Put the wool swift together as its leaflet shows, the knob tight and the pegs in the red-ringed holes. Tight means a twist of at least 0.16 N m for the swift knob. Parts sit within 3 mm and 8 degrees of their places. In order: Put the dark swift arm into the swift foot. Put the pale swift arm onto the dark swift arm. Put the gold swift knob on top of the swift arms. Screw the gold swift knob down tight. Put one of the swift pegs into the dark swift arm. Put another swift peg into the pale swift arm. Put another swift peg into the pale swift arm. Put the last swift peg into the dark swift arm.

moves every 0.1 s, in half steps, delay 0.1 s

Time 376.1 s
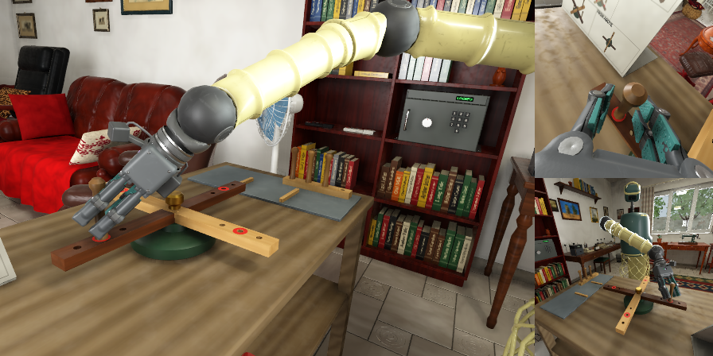C517 R439558373430571490486500599049e566474450

hold
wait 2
R520488502
R543476506
R566460514
R582456521500502500500
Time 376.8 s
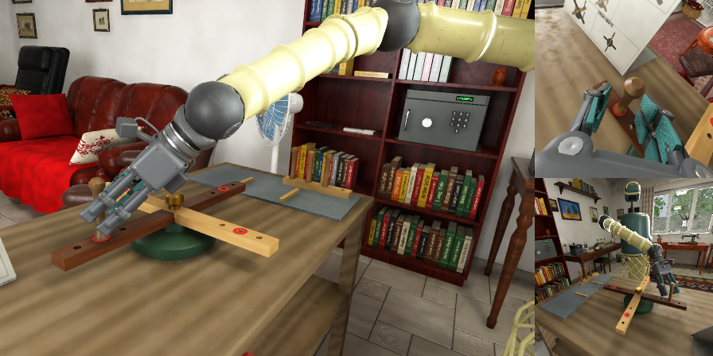C517 R443555374430570490486500599050e567470453

R586466539500504500500
R583482555500506500500
R580494569500508500500
R579500577500510500500
R579504581500510502500
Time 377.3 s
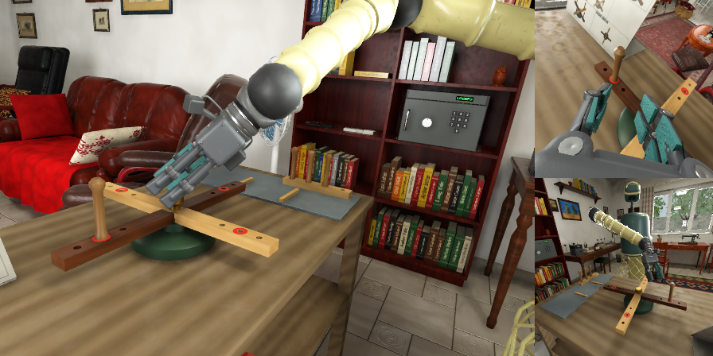C517 R465547386428569493490500600050e575457473

R577506580500510502500
R577506582500510500500
R577504580500510500500
R577504582502510500500
R577506580502512500500
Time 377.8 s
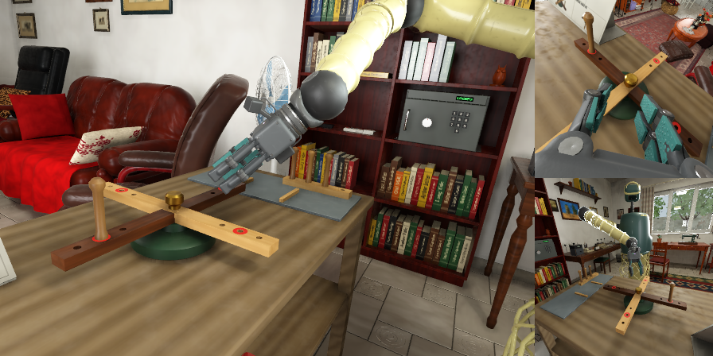C517 R486547407427568499499500600050e587453496

R577506580500512500500
R579506579500510502500
R577504582500510502500
R579504581500512500500e566486564
R577504582502512500500e568486560
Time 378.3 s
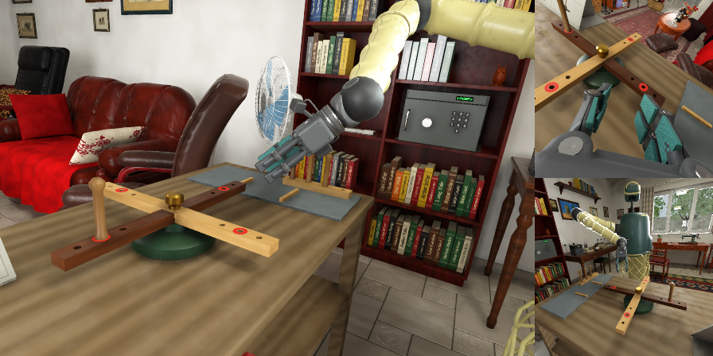C517 R507548428426567506509500600050e603452515

R577504580502510502500e572492560
R579506579500510502500
R579506581500510502500
R577506580500512500500
R577504580500512500500
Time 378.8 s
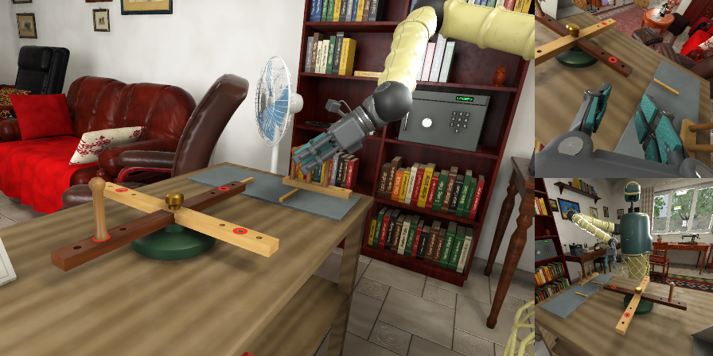C517 R529548450425565513518500598050e623452532

R577504580502510502500
R575506578502510502490
R569512574500510500500
R562520569500508500500
R551526560500506500500
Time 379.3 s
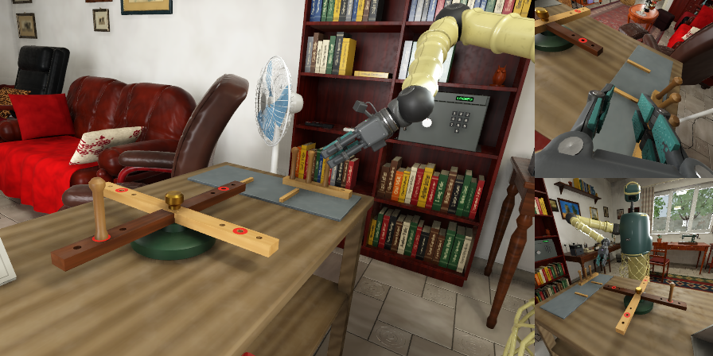C517 R549549471426564520527500596040e649454547

R543534554
R532542547502502500500
R526546542
R521542534
R516534527
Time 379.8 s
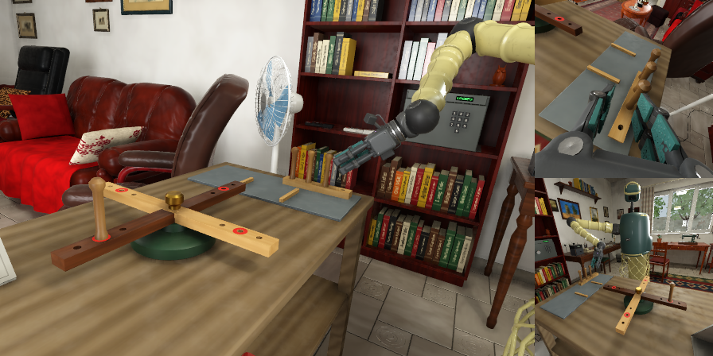C517 R560558485426564523529500596040e666462554

R512524517
R507514511
hold
R500504500
R500502498
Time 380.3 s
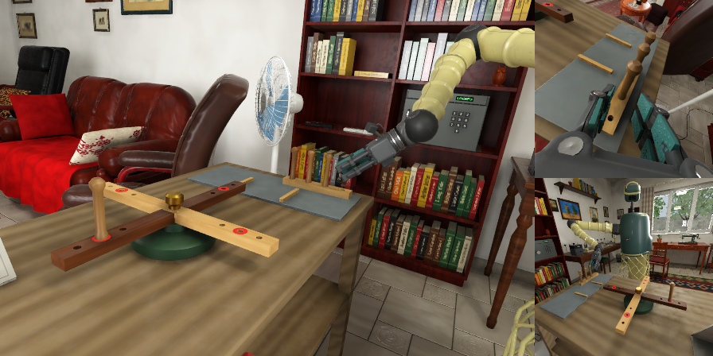C517 R563564490426564523530500596040e671466555

hold
hold
hold
R488506501500500500492
R474510506
R463514509
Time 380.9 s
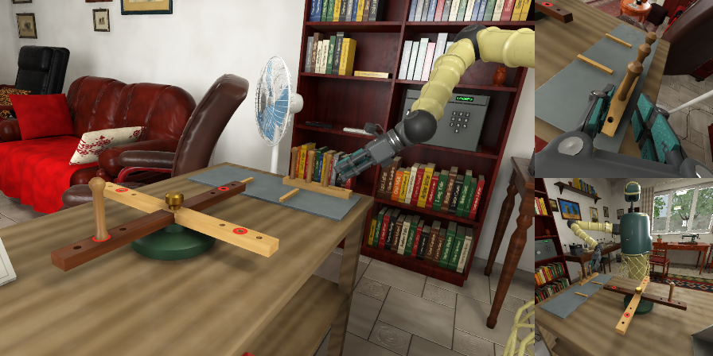C517 R561564490426564523530500596037e670466555

R459516512
R461516511
R469512509
R478508504
R486506503
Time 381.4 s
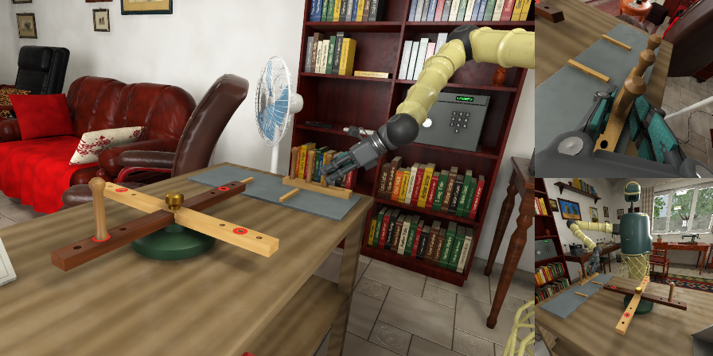C517 R551568494426564523530500596032e663467554

R494504501
hold
R500500498500500500468
hold
hold
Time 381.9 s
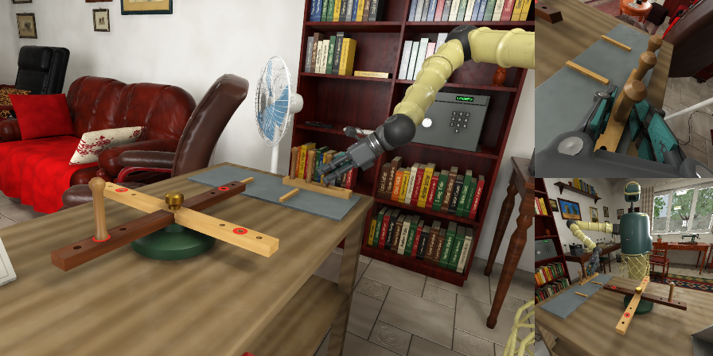C517 R550568494426564523530500596026e662467553

hold
R500502500
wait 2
R500492498
R500480498e504470498
R500458500e512460495
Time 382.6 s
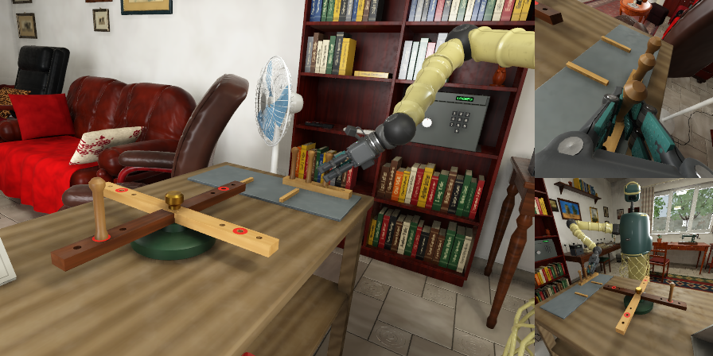C517 R550567494426564523530500596014e662467553

R496444498e516452495
R485442491
R466450481500498500500
R441464467500496500500
R420478459500496500500
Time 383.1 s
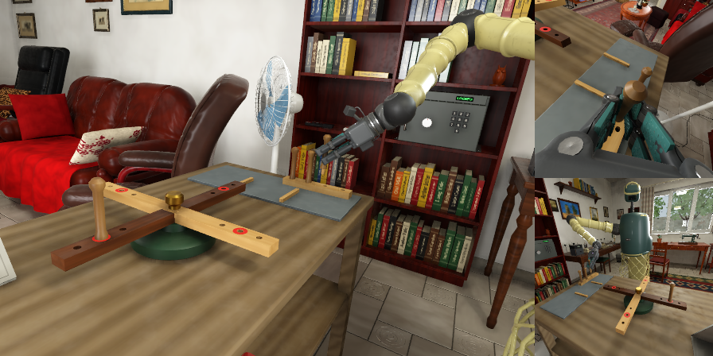C517 R545553491426564522528500596014e662456551

R409488452500494500500
R405488448500494500500
R407488448500494500500
R405488448500494500500
R405488448500494500500
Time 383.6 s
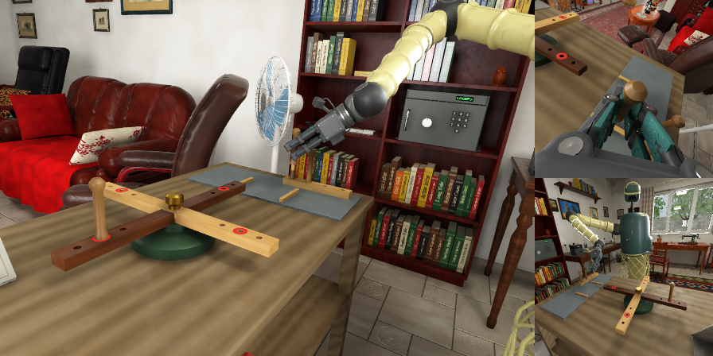C517 R521549478426564518524500597014e638451541

R405488448500494502500
R405488448500494502500
R405488448500492500500
R407490450500494500500
R407488450500494502500e434490440
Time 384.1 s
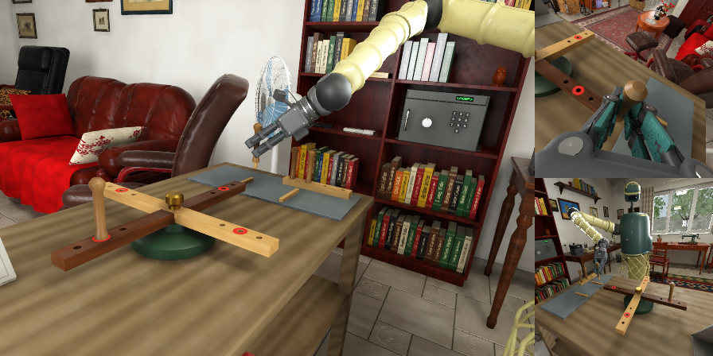C517 R494545464425564514518500598014e617448527

R407488450500494502500
R405488450500494500500
R405490448500494500500
R405488448500494502500
R407488450500494502500
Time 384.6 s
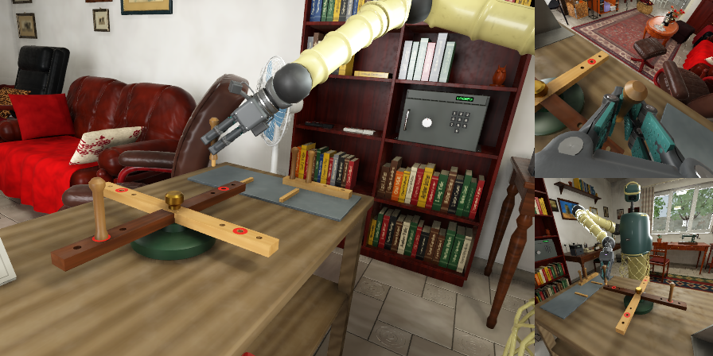C517 R469542451424564510513500599014e599448509

R407488452500494502500
R405488452500494502500
R407490452500494502500
R412494454500494500500
R418498457500494500500
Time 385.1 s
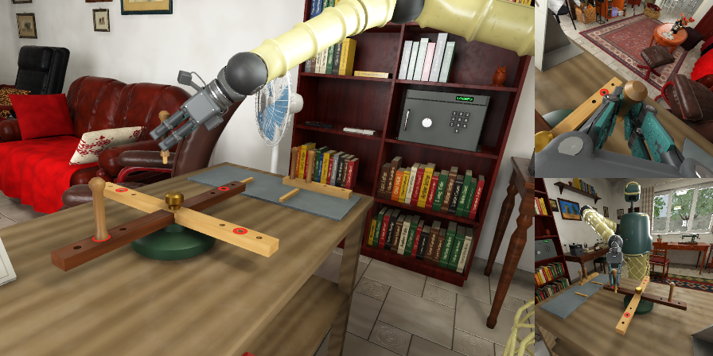C517 R443538437424564505507500600014e584451489

R429506464
R439518471502498502500
R450526476
R460532479
R469532487500500502500
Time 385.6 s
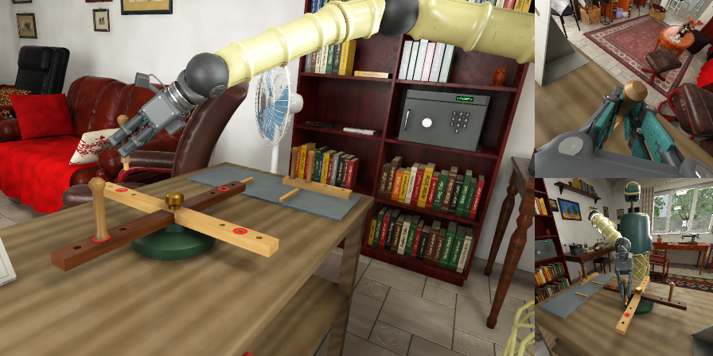C517 R426542428424565504505500600014e573462472

R477528490
R486520495
R492512497
R496506500
hold
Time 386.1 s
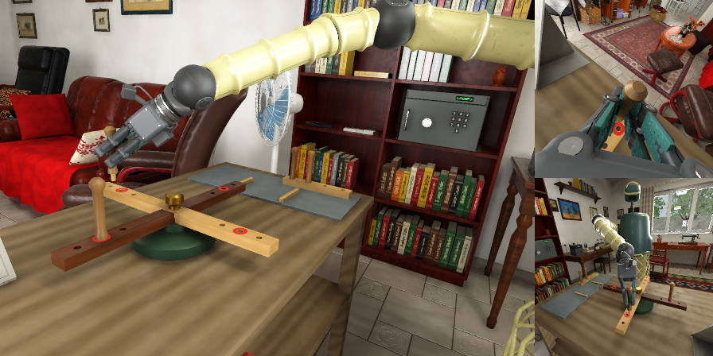C517 R421547425423564504505500600014e570470466

hold
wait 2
R506508503
R513516507
R517520511
R515522509
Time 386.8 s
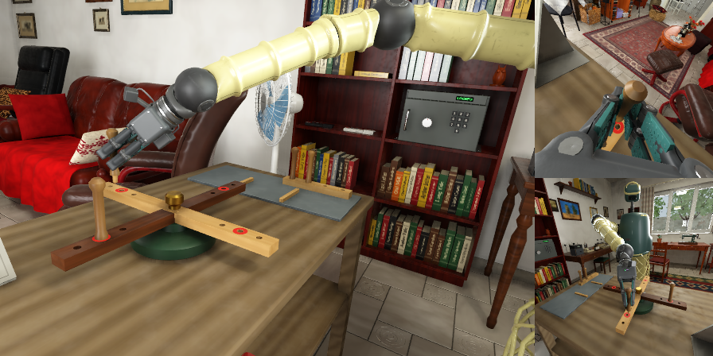C517 R422548426423564504505500600014e570470467

R508518505
R504514500
hold
hold
R500502500
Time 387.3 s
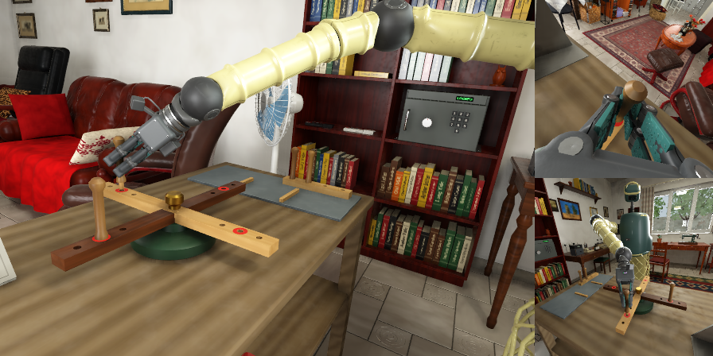C517 R424552428423564504505500600014e571470469

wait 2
R500504500
R502506500
R502510500
R500512500
R500512498
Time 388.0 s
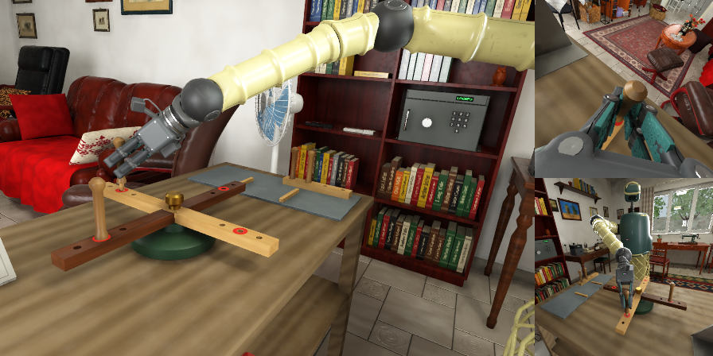C517 R425553428423564504505500600014e571471469

R500512498
R500514500
R500514500
R500512500
R500510500
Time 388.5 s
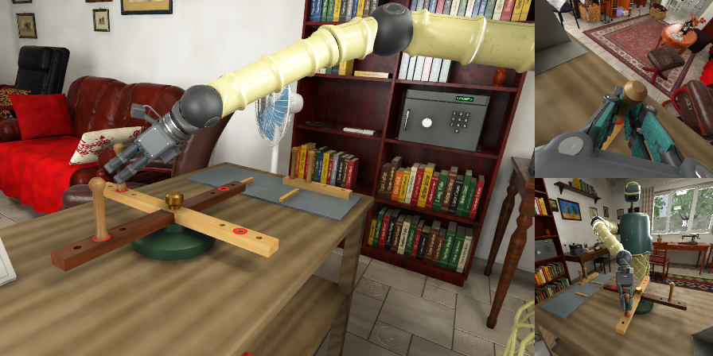C517 R424556428423564504505500600014e571473468

R502508500
hold
hold
R500502500500500500536
hold
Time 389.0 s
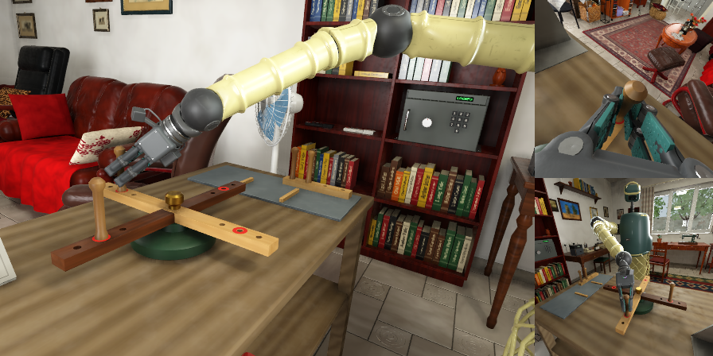C517 R425557428423564504505500600014e570474468

hold
hold
hold
hold
hold
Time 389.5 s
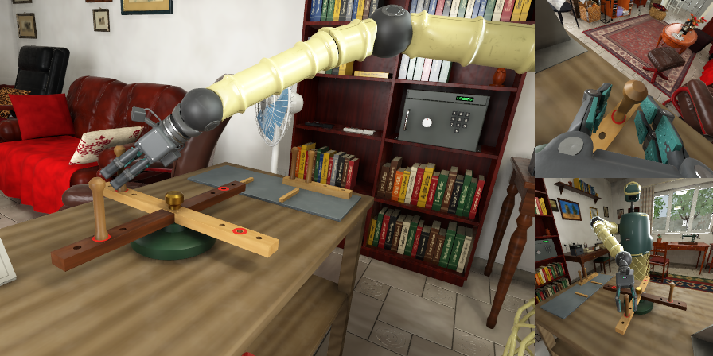C517 R424557428423564504505500600050e570474468

hold
R518486498
R538468497
R562448499
R578440501e537412555
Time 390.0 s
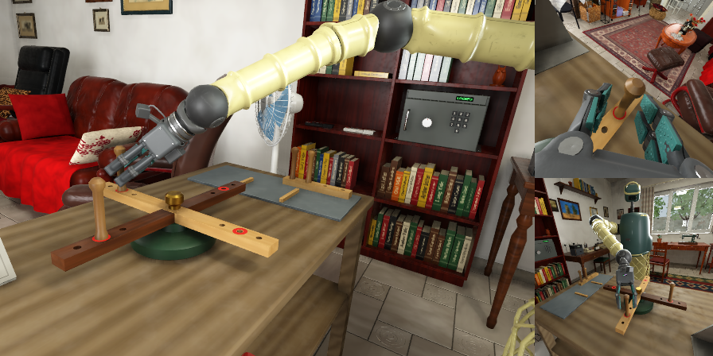C517 R428554428423564504505500600050e572469471

R585444513e544416562
R590460524500502498500e548430566
R594478540500504498500e553446574
R593492552500506498500e555462577
R595498558500506498500e559468579
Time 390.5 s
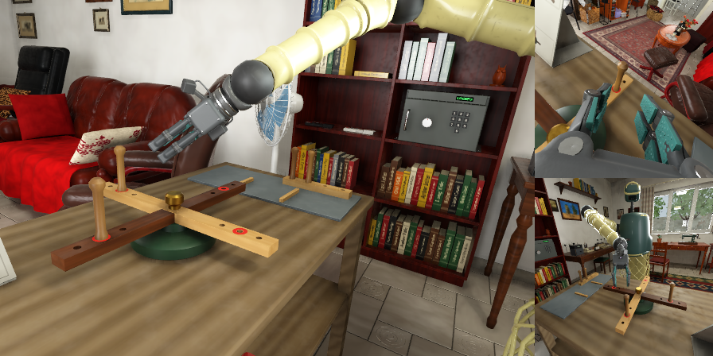C517 R452542432423564505506500600050e584451489

R598500560498506498500e563470577
R596498560498506498500
R594500560500506498500
R596502560
R598500560500504498500
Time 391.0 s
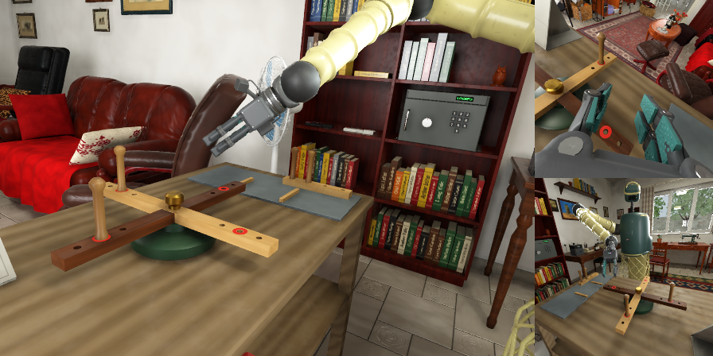C517 R477541448424564509512500599050e601445510

R598498560500506498500
R597498558500506498500
R595500558500506498500
R594500560500506498500
R596500560500506496500
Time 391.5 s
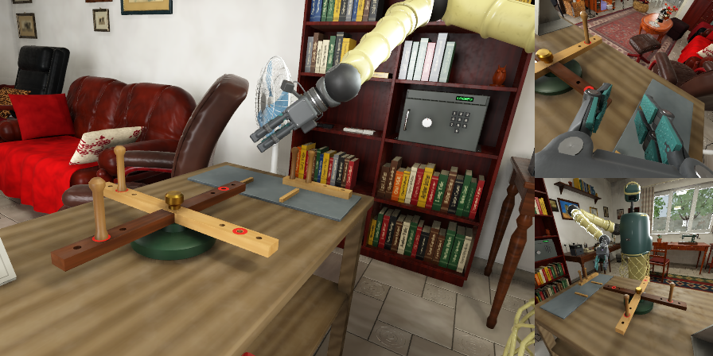C517 R503540463424564512516500599050e621442528

R598500560500506498500e590482546
R595498558502506498500e592486544
R595500558500506498500e598492544
R587508555500506498500e592500540
R579516551500506498490
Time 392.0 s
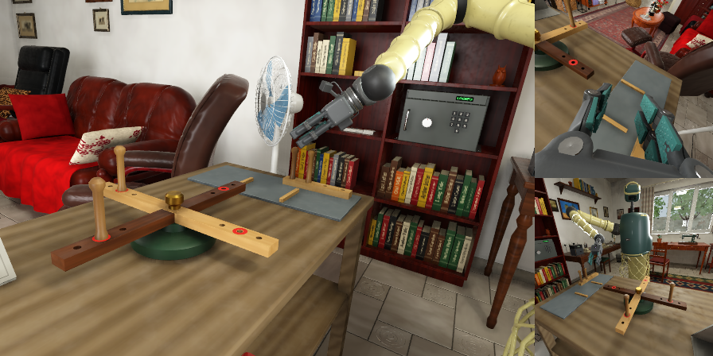C517 R529539479426565516521500598050e646440541

R562528545
R547538536
R535552529500502498500
R526558526
R522562526
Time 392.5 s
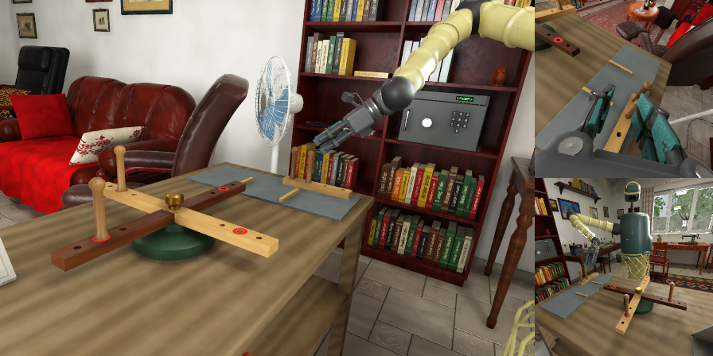C517 R545547490427566518524500597040e663448549

R520560522
R518554519
R515544515
R511530509
R507518505
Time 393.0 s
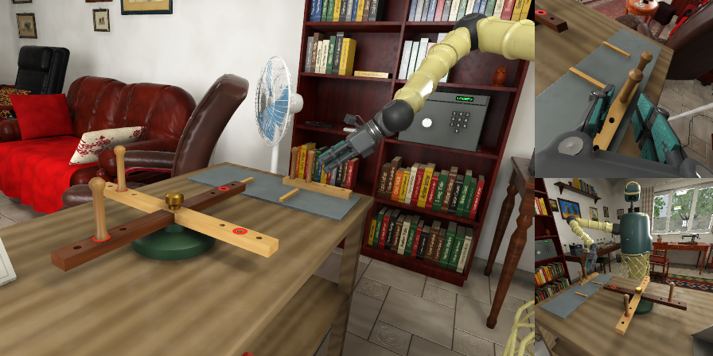C517 R550561496427566518524500597040e667459553

hold
R500504502
R500502500
hold
hold
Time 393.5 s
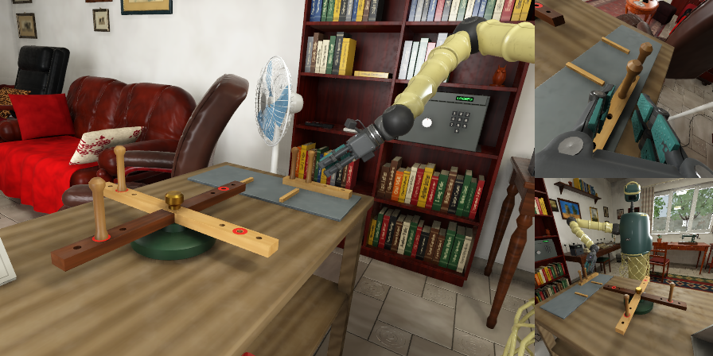C517 R551564497427566518524500597040e668461554

hold
R488506501500500500492
R474510504
R462514507
R459516508
R461514507
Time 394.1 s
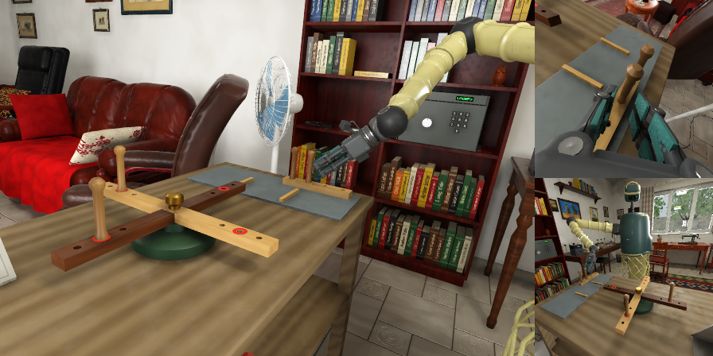C517 R546565499427566518525500597032e664461553

R466512507
R476508504
R486506503
hold
R500502498
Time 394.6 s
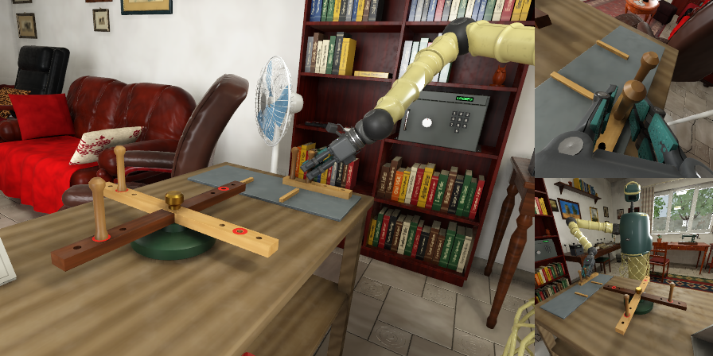C517 R538568500427566518524500597032e657462551

R500502498502500500468
hold
hold
hold
hold
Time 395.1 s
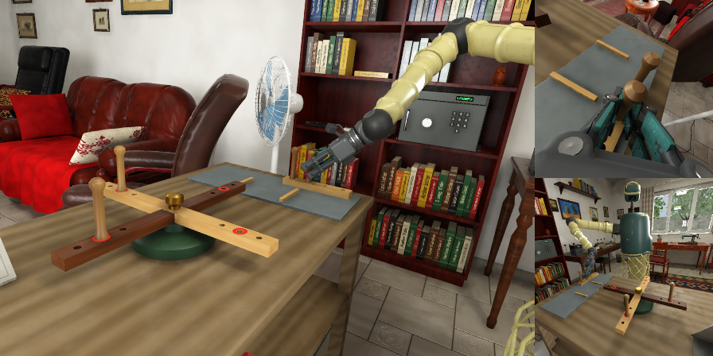C517 R538568500427566519524500597014e657462551

hold
R500490500
R500478498
R500460496
R495448488500498500500
R485450467500496500500
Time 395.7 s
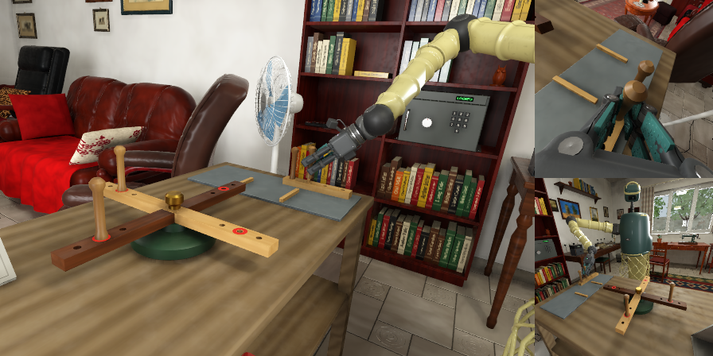C517 R538563500427566519524500597014e658459551

R475460444500494500500
R467476421500492500500e439468469
R462486405500490500500
R459488399500490500500
R459488399500490500500
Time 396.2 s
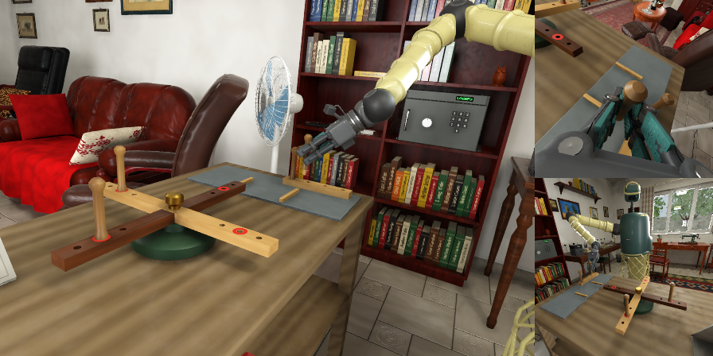C517 R531553484426566514518500598014e647450545

R459488397500488500500
R459488399500488500500
R459488397498490500500
R459488397498490500500
R459490397500490500500
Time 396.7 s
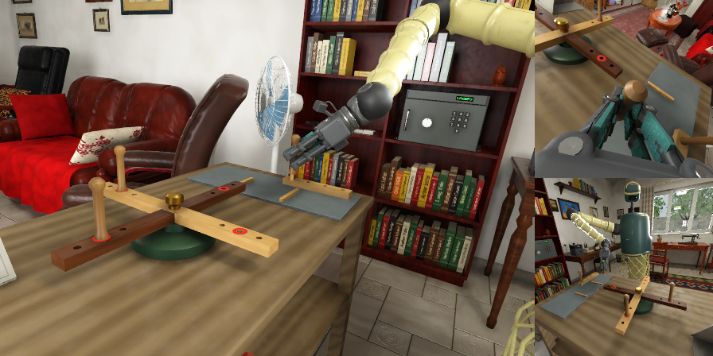C517 R520550457425566507509500600014e625448532

R459488399500488502500e430484436
R459488399500488502500e434484436
R459486399500490500500
R459488399500490500500
R461488397498488500500
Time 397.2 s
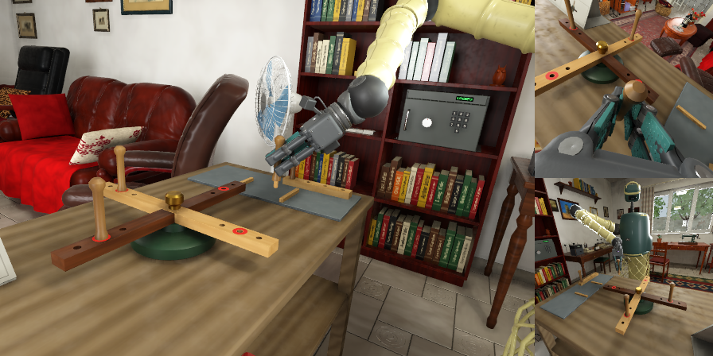C517 R509546429425566500499500600014e606445515

R461490399498488500500
R461490401500490502500
R462494407500492502500
R466498415500492500500e460494435
R471506426500494500500e465500441
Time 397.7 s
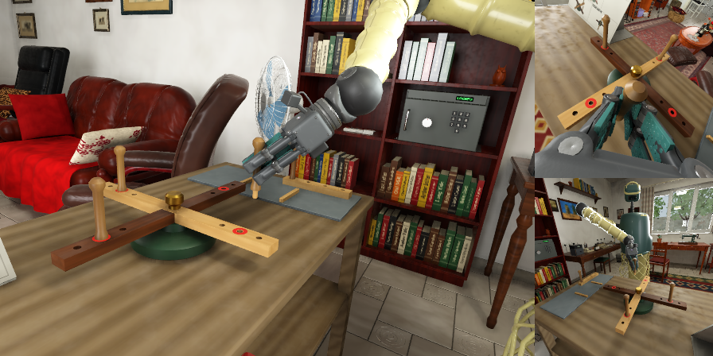C517 R498543402425566493490500599014e591445497

R477514440e467510449
R482520453e475514462
R485520463
R490514477
R495508484500498500500
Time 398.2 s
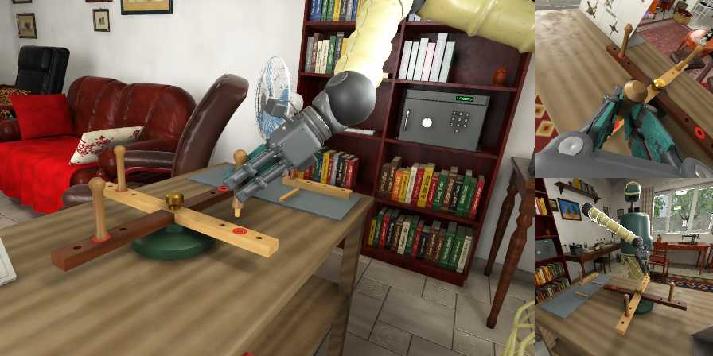C517 R492547387426566491487500599014e582448484

hold
hold
hold
hold
hold
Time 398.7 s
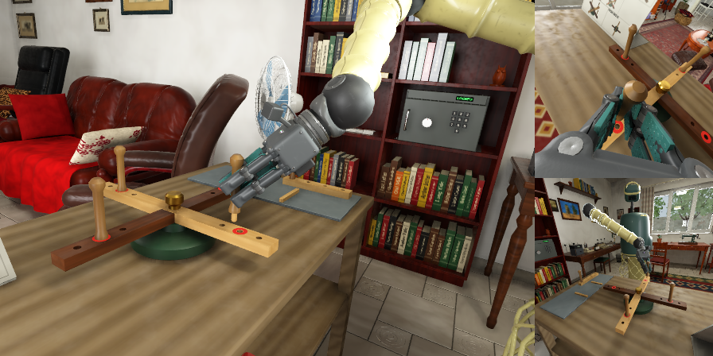C517 R491547385426566490487500599014e581449482

R506508503
R513514507
R515520509
R513522509
R508520503
R502514500
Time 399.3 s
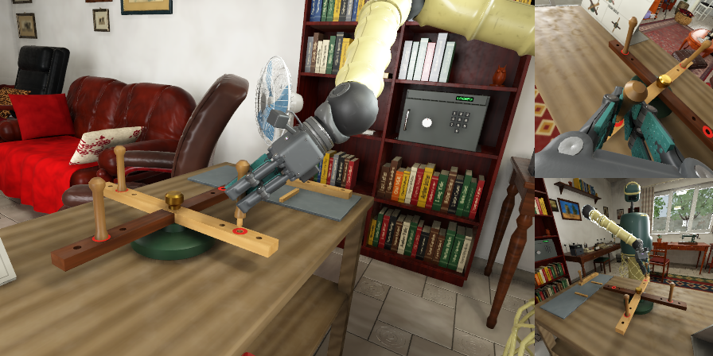C517 R494551387426566490487500599014e582451484

hold
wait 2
R502502500
R502504500
R500508500
R500512500
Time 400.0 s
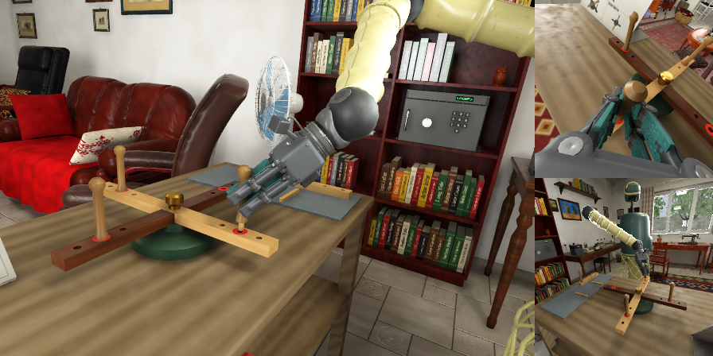C517 R494553387426566490487500599014e581452485

R500514500
R500514500
R502514498
R502514498
R500512498
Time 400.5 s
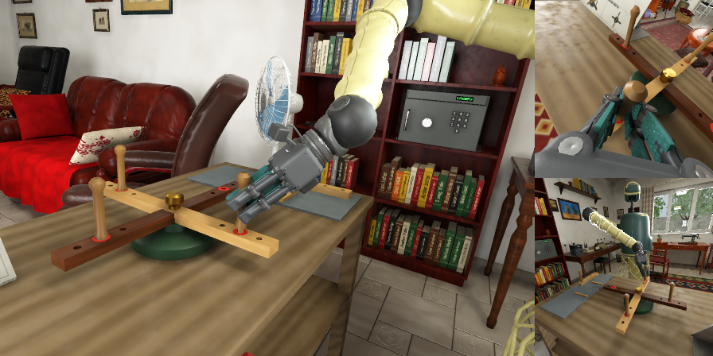C517 R494556387426566490487500599014e581455485

R500510498
hold
R502504500
hold
hold
hold
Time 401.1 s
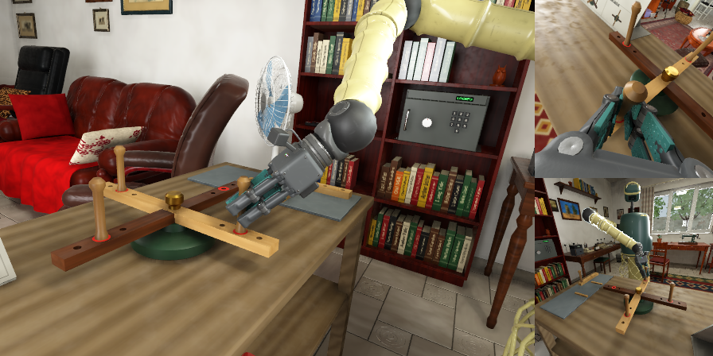C517 R494557387426566490487500599014e580457485

R500502500500500500536
hold
hold
hold
hold
hold
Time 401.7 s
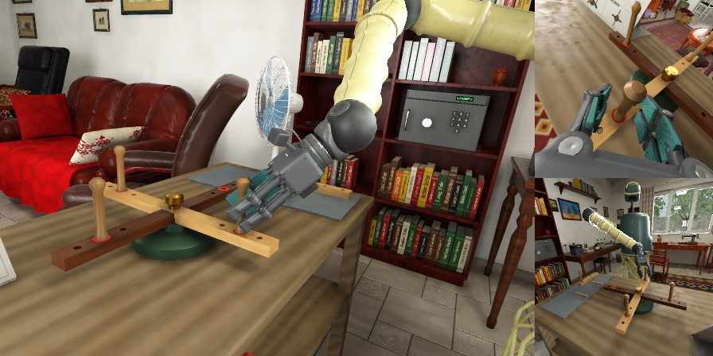C517 R494557387425566490487500599050e580457485

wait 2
R520494502
R543486506
R564478520500502500500
R571478536500504500500e531464537
R562488561500508500500
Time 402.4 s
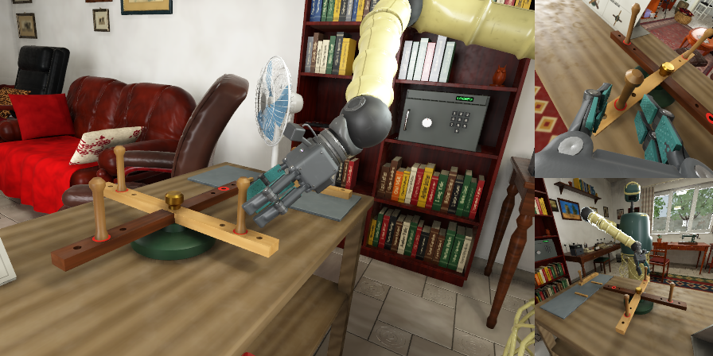C517 R502554389425566490487500599050e583454489

R546500586500512500500
R533508601500514500500
R527510606502514500500
R527510604502514500500
R527510604500516500500e556494563
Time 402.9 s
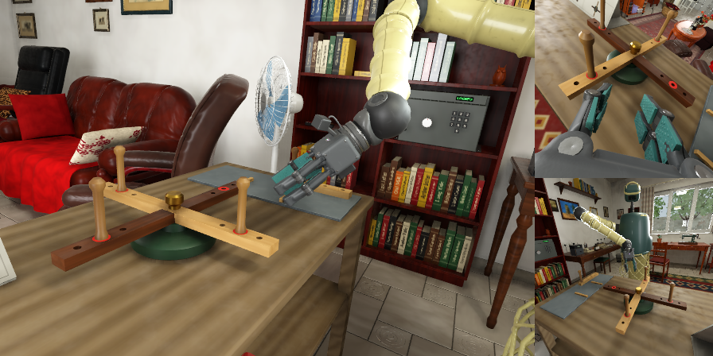C517 R515553412425566498497500600050e595451506

R529510606500516500500e560494561
R529510606500514500500e564496561
R529510604500514500500
R527510604500516500500
R529512604502516500500
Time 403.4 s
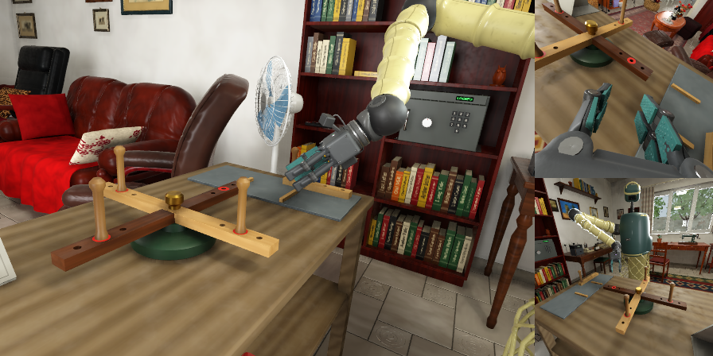C517 R522555438424565507509500600050e612452524

R529510604502516502500
R529508606500514502500
R527508604500514500500
R527510602500514500500e570496538
R525512596500512500490
